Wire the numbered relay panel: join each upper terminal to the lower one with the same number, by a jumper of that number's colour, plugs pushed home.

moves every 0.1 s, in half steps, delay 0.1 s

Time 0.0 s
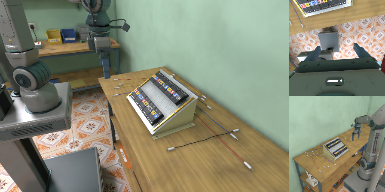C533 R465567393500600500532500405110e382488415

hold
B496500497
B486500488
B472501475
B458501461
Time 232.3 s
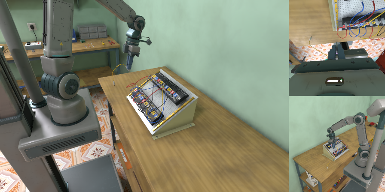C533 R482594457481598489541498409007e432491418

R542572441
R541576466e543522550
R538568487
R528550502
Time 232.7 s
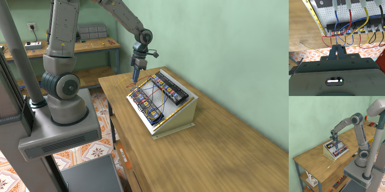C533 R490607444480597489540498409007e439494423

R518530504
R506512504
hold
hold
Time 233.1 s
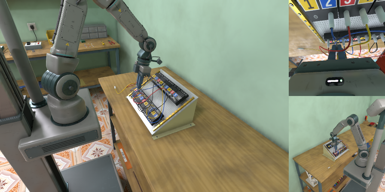C533 R494614444481598489541497409007e445497429

hold
hold
hold
hold
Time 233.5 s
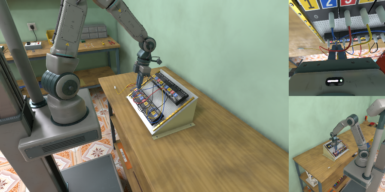C533 R494614444481598489541497409007e444497429

hold
hold
hold
hold
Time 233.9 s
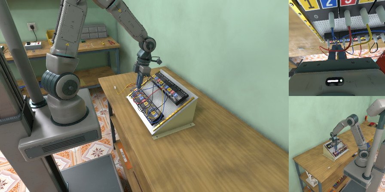C533 R494614444481598489541497409007e444497429

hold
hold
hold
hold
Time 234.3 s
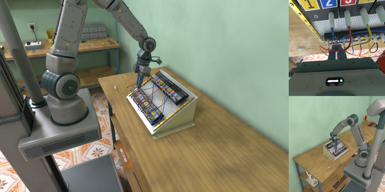C533 R494614444481598489541497409007e444497429

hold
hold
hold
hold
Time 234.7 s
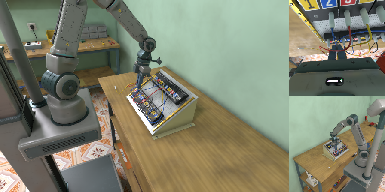C533 R494614444481598489541497409007e444497429

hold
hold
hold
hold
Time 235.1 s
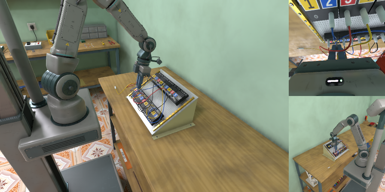C533 R494614444481598489541497409007e444497429

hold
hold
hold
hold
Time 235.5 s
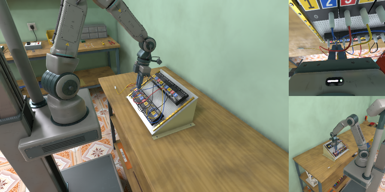C533 R494614444481598489541497409007e444497429

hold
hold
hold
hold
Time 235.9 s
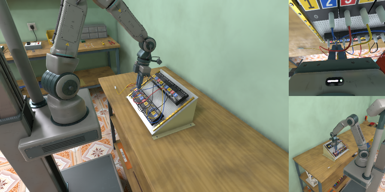C533 R494614444481598489541497409007e444497429

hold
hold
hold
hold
